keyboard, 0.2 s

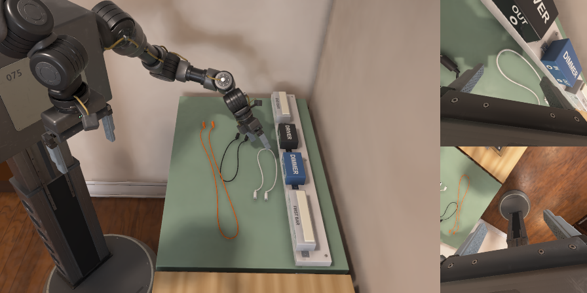R -264 559 570, 0 100 0, -63 0 -78, 110. L 178 1039 1119, 50 84 -19, 39 -42 -82, 110. Base. Camera 1107, 1 69 72, 100 -2 0

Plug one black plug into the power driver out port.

L> d19 r2 w20 i10 q3 l2
